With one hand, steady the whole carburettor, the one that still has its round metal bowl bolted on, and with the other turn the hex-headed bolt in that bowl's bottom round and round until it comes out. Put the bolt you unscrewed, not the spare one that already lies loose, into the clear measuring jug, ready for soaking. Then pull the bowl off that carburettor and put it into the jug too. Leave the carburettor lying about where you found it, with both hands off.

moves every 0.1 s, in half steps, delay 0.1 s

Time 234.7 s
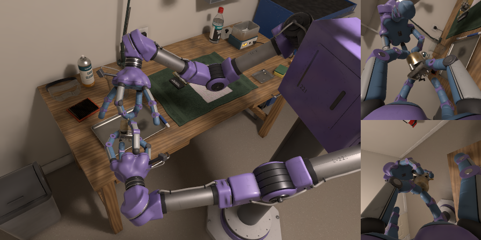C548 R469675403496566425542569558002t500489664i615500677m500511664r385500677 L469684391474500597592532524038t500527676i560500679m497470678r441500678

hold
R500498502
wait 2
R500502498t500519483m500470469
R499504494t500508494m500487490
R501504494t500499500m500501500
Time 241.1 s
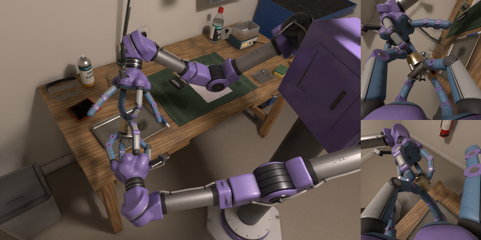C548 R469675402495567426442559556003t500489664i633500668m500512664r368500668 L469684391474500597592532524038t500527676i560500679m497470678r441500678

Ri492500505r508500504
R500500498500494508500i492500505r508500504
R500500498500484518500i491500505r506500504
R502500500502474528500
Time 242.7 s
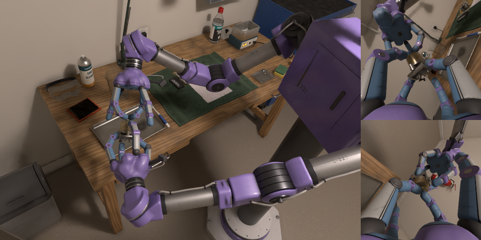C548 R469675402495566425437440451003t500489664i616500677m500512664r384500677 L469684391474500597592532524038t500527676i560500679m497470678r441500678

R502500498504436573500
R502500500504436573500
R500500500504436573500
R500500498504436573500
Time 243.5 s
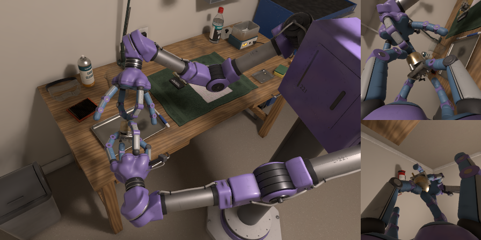C548 R469675402496567425569448450003t500490664i616500677m500512664r384500677 L469684391474500597592532524038t500527676i560500679m497470678r441500678

R502502498504436573500
R502502500504436573500
R500500500504436573500
R500500500504434573500
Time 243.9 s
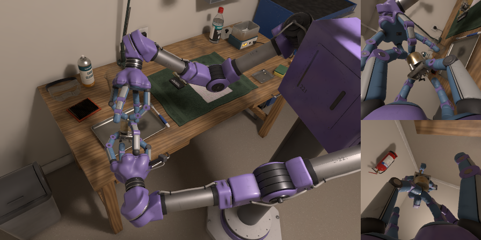C548 R469675402495567426600497491003t500489664i616500677m500512664r384500677 L469684391474500597592532524038t500527676i560500679m497470678r441500678

R500498502504434573500
R500498502504436573500
R501496504504436573500
R501496504503438569500
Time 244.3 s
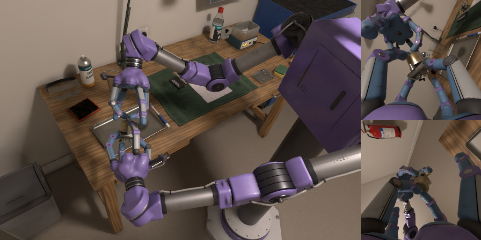C548 R469675403495567426580547537003t500490664i616500677m500512664r384500677 L469684391475500597592532524038t500527676i560500679m497470678r441500678

R499496504503448557500
R499496504501464541500
R501498504501482520500
R501498504
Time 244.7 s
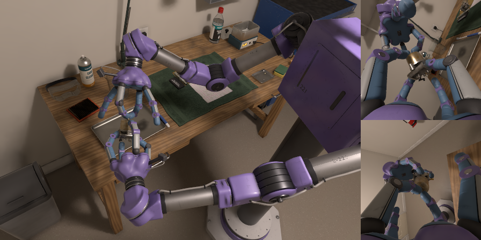C548 R469674403495566425541569559002t500490664i616500677m500512664r384500677 L469684391474500597592532524038t500527676i560500679m498470678r441500678

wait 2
R500502498t500515487i499500500m500476479
R499504494t500503498i499500500m500495497
R499504494t500498500i501500500m500502500
Rt500496500i501500500m500504500
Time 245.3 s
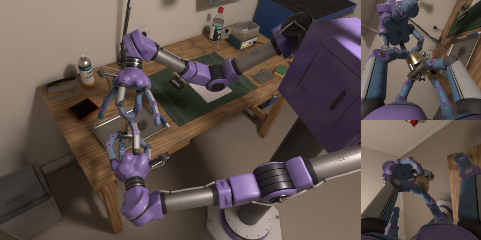C548 R469675402495566425540570559003t500489664i615500677m500512664r384500677 L469684391474500597592532524038t500527676i560500679m497470678r441500678

Rt500493500i506500497m500507500r494500497
Rt500495500i516500491m500505500r483500491
Rt500498499i517500490m500502499r483500490
R502500500500502498500i516500489r484500489
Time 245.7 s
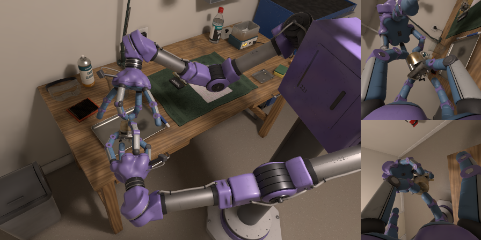C548 R469675402495566425540570559014t500483664i623500673m500517664r377500674 L469684391474500597592532524038t500527676i560500679m497470678r441500678

R500500500500518482500i513500491r485500489
R500500500499536459500i510500493r489500492
R500500500497550443500i507500494r493500494
R500500500495560433500r497500497
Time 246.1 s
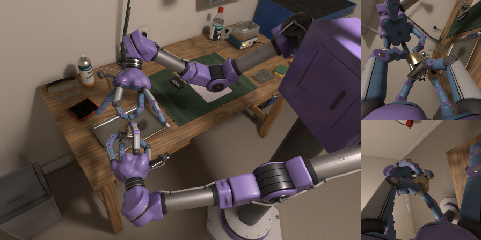C548 R469675402495567426557563552014t500483663i642500661m500517663r358500661 L469684391474500597592532524038t500527676i560500679m497470678r441500678

R500500500496564429500i502500498r498500498
R500500500496564427500
R500500500496564427500
R500500500496564427500
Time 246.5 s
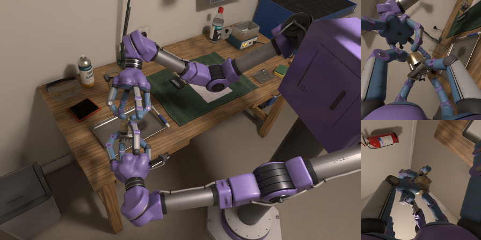C548 R469675402495566425596523514014t500483663i646500658m500517663r355500658 L469684391474500597592532524038t500527676i560500679m497470678r441500678

R500500500496564427500
R500500500496566427500
R500500500496566429500
R500500500496564429500
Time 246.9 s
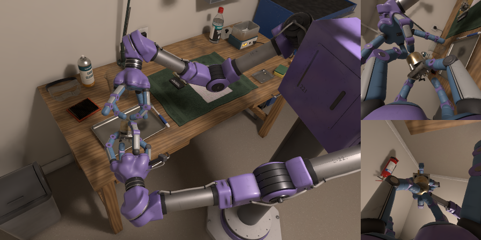C548 R469675402495566425590470467014t500483663i646500658m500517663r355500658 L469684391474500597592532524038t500527676i560500679m497470678r441500678

R500498500496564427500
R500498500496564427500
R502500500496564427500
R502500500496564427500
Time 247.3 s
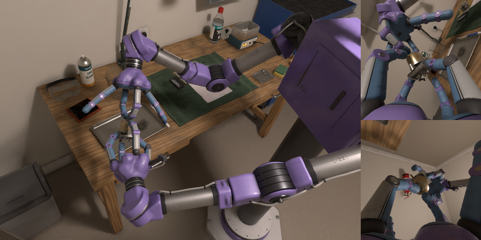C548 R469675402495567426538432437014t500483663i646500658m500517663r355500658 L469684391474500597592532524038t500527676i560500679m497470678r441500678

R500500500496564427500
R500500500496564427500
R500500500496564427500
R500500500496564429500
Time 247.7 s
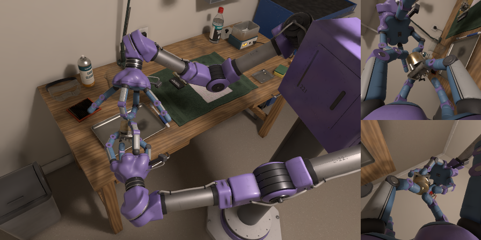C548 R469675402495567426467429438014t500483663i646500658m500517663r355500658 L469684391474500597592532524038t500527676i560500679m497470678r441500678

R500500500496564429500
R500500500494564428500
R500500500494564428500
R500500500496564427500
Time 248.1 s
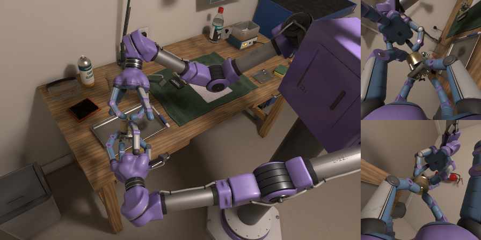C548 R469675402495566425413460470014t500483663i646500658m500517663r355500658 L469684391474500597592532524038t500527676i560500679m497470678r441500678

R500500500496564427500
R500500500496564429500
R500500500496564429500
R500500500496564427500
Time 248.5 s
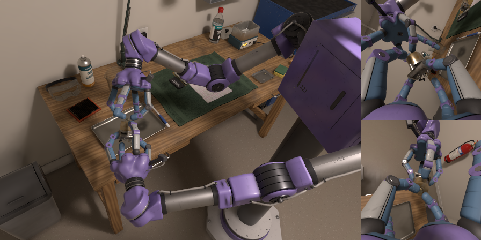C548 R469675402495566425402512517014t500483663i646500658m500517663r355500658 L469684391474500597592532524038t500527676i560500679m497470678r441500678

R500500500496558435500
R500500500496548448500
R500500500498532466500
hold
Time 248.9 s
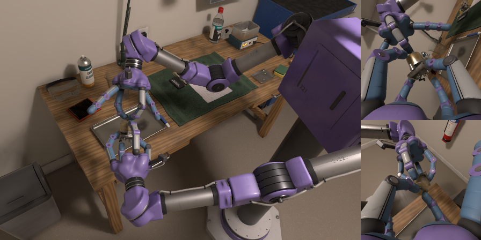C548 R469675402495566425434554552014t500483663i646500658m500517663r355500658 L469684391474500597592532524038t500527676i560500679m497470678r441500678

R500500500499502496500
hold
hold
Rt500505500m500495500
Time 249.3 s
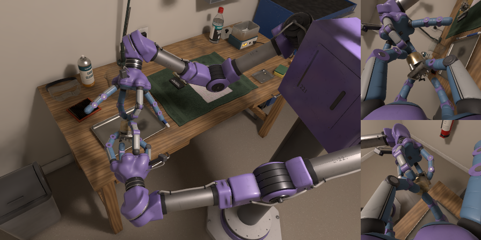C548 R469675402496566425441559556014t500483663i646500658m500517663r355500658 L469684391474500597592532524038t500527676i560500679m497470678r441500678

hold
Rt500505500m500495500
Rt500505500m500495500
Rt500500499m500499500
R500500500t500503497i498500502m500494495r502500502
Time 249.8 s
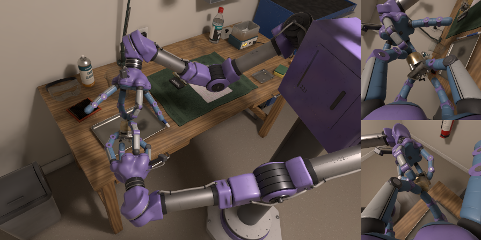C548 R469675402495566425441559555004t500489664i646500658m500512664r355500658 L469684391474500597592532524038t500527676i560500679m497470678r441500678

Rt500505497i496500504m500493495r504500503
Rt500505497i495500504r504500504
Rt500506497m500492495r504500504
Rt500506496i498500502m500491494r504500504
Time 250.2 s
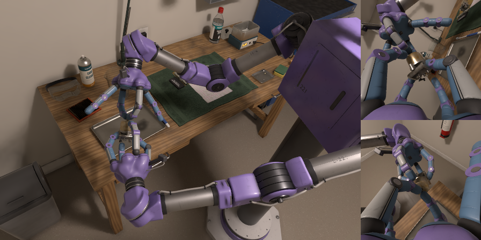C548 R469675402495566425441559555003t500489663i642500661m500512664r358500660 L469684391474500597592532524038t500527676i560500679m497470678r441500678

Ri497500502m500490493r502500502
Rt500506495i496500503m500489492
Rt500507494i499500500m500488491
hold
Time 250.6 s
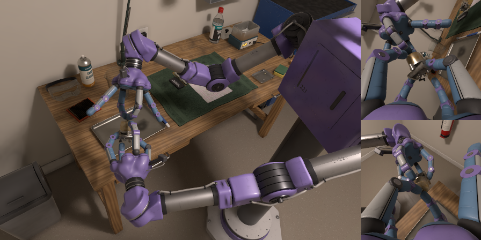C548 R469675402495566425441559555003t500489664i636500666m500512664r360500663 L469684391474500597592532524038t500527676i560500679m497470678r441500678

Rt500508494i506500495m500487490
hold
Rt500509493i505500496m500485489r501500500
hold
Rt500510492m500484487
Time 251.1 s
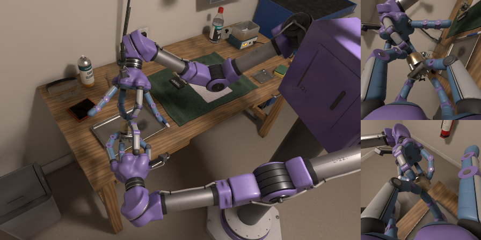C548 R469675402495566425441559555003t500490664i634500667m500512664r363500665 L469684391474500597592532524038t500527676i560500679m497470678r441500678

hold
Rt500511491i503500497m500482486r496500497
hold
Rt500512490i503500498m500481484r496500497
hold
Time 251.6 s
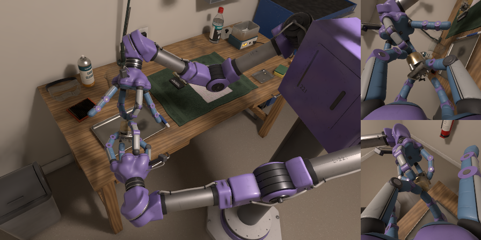C548 R469675402495566425441559555003t500490664i633500668m500512664r366500667 L469684391474500597592532524038t500527676i560500679m497470678r441500678

Rm500479483r498500499
Rt500513489i502500499m500479482
hold
Rt500514488m500478480r501500501
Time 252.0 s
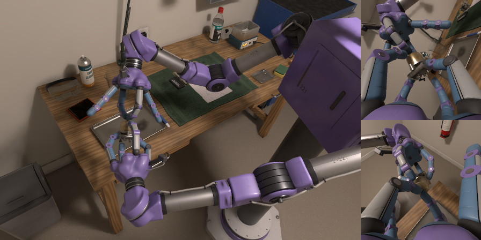C548 R469675402495566425441559555003t500490664i636500666m500512664r364500666 L469684391474500597592532524038t500527676i560500679m497470678r441500678

Rt500515488i498500502m500477480r503500502
Rt500515487i496500502m500476479r502500502
Ri498500501m500475478
Rt500516486m500475477r502500501
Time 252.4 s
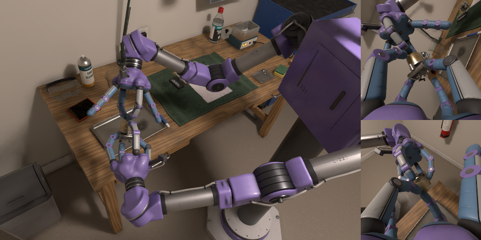C548 R469675402496566425441559555003t500490664i634500667m500512664r366500668 L469684391474500597592532524038t500527676i560500679m497470678r441500678

hold
Rt500517485i505500496m500474475r502500501
Rm500473475r504500502
Rt500518484i505500496m500472474r505500503
R500500500502494508500m500472473r505500503
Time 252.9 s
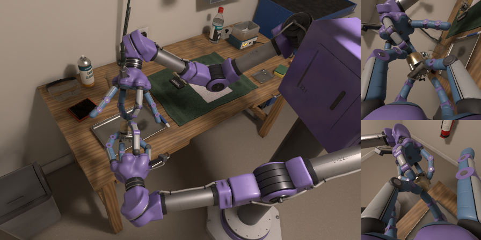C548 R469675402496566425441559555003t500490664i628500671m500512664r370500669 L469684391474500597592532524038t500527676i560500679m497470678r441500678

R500500500502484520500t500519483i505500497m500471472r506500503
R500500498503474530500
R500502498502468534500t500519482m500470470r504500502
R500502500502460543500
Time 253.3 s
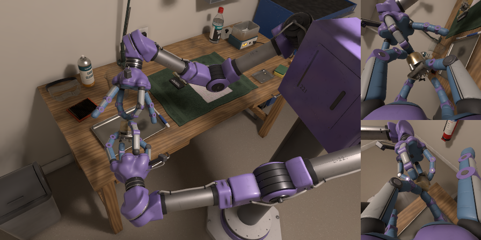C548 R469675402495567426428549549003t500490664i630500671m500512664r377500673 L469684391474500597592532524038t500527676i560500679m497470678r441500678

R500500500502452553500t500520481i501500499m500469469r502500501
R500500500504446563500
R500500500505440569500t500521480m500468467r502500501
R500500498504436571500
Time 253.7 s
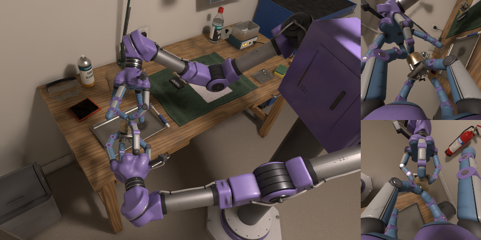C548 R469675402495566425403516520003t500490664i629500671m500512664r379500674 L469684391474500597592532524038t500527676i560500679m497470678r441500678

R500500498504436573500t500522479i503500498m500467465r502500501
R500500500504436573500
R500500500504436573500i503500498m500466464r502500501
R500500498504436573500t500523478m500465463r502500501
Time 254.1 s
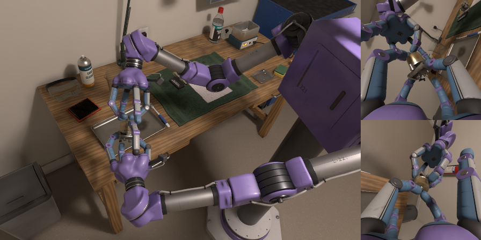C548 R469675402495566425410464474003t500490664i628500672m500512664r381500675 L469684391474500597592532524038t500527676i560500679m497469678r441500678

R500500498504436573500
R500500498504434573500t500523477i501500499m500465462r502500501
R500500500504434573500
R500500500504436573500
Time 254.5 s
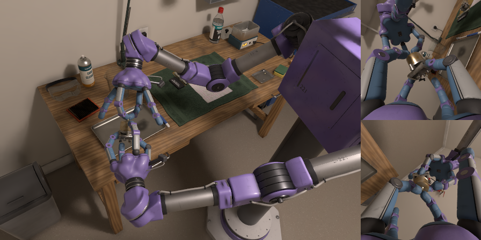C548 R469675402495566425462430440003t500490664i628500672m500512664r382500676 L469684391474500597592532525038t500527676i560500679m497469678r441500678

R500500498504436573500
R500500498504436573500
R502500498504436573500
R502500500504436573500
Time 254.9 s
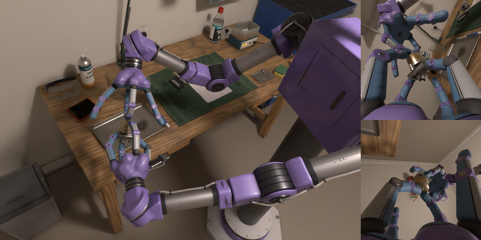C548 R469675402495566425533431436003t500490664i624500674m500512664r383500676 L469684391474500597592532525038t500527676i560500679m497469678r441500678

R500500498504436573500
R500500498504436573500
R500500498504436573500
R500500500504436573500
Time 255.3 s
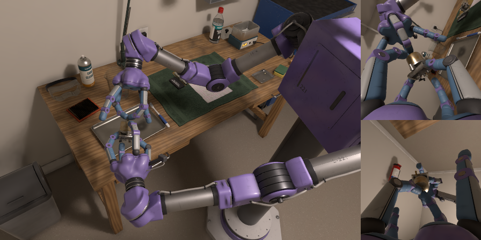C548 R469675402495566425587466464003t500490664i624500674m500512664r383500676 L469684391474500597592532524038t500527676i560500679m497469678r441500678

R500500500504436571500
R502500500504436571500
R500498502504436573500
R500498502504436573500
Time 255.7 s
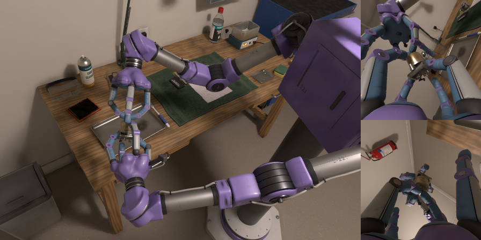C548 R469675402495566425598518510003t500490664i624500674m500512664r383500676 L469684391474500597592532524038t500527676i560500679m497470678r441500678

R501498504504436573500
R501496504505440567500
R501496504503450557500
R499496504503464540500
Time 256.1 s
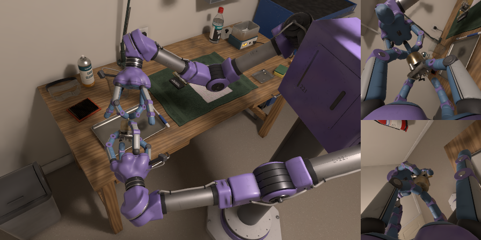C548 R469675403495567426561561550003t500490664i624500674m500512664r383500676 L469684391475500597592532524038t500527676i560500679m498470678r441500678

hold
R500498502499496504500
R500498502
hold
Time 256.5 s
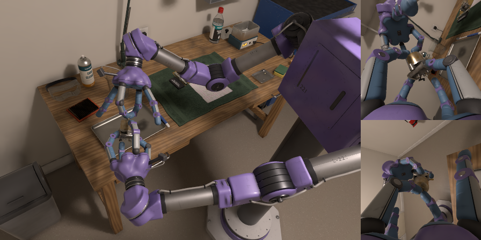C548 R469674403495566425540570559003t500490664i624500674m500512664r383500676 L469684391475500597592532524038t500527676i560500679m498470678r441500678

hold
R500502498502502500500t500514488i503500498m500478480
R501504494t500501499i501500500m500497499
Rt500498500m500502500
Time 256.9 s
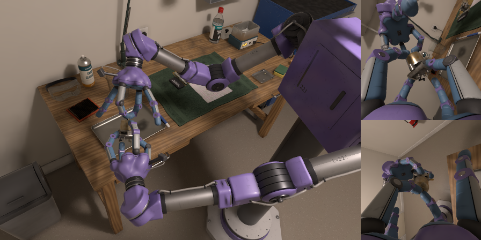C548 R469675403495567426540570559003t500490664i624500674m500512664r383500676 L469684391474500597592532524038t500527676i560500679m498470678r441500678

R502502498t500496500m500504500
Rt500493500i506500497m500507500r493500497
Rt500495499i513500491m500505499r484500491
Rt500498499m500502499r481500489
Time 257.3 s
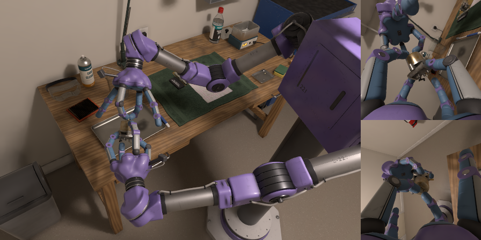C548 R470675402495567426541569559013t500484664i628500672m500516664r379500675 L469684391474500597592532524038t500527676i560500679m497470678r441500678

R500500500499502496500i513500490r484500489
R500500500498518480500i511500491r487500490
R500500500497536462500r491500493
R500500500498550445500i505500496r494500495
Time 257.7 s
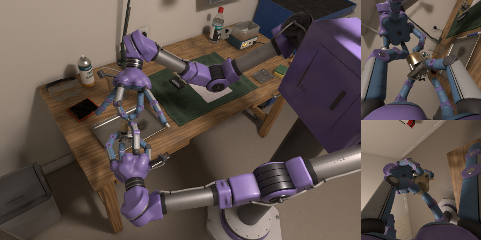C548 R470675402495566425552565554015t500483663i640500663m500517663r359500661 L469684391474500597592532524038t500527676i560500679m497470678r441500678

R500500500495560433500i505500496
R500500500494564428500i505500496
R500500500496564427500r499500499
R500500500496564427500
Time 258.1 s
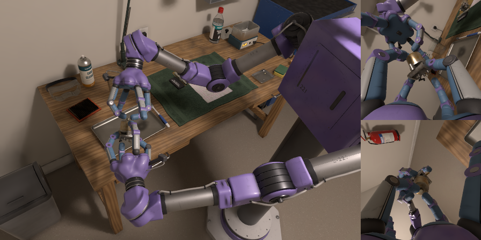C548 R470675402495566425594529519015t500483663i645500659m500517663r355500658 L469684391474500597592532524038t500527676i560500679m497470678r441500678

R500500500496564427500
R500500500496564427500
R500500500496566429500
R500500500496566429500
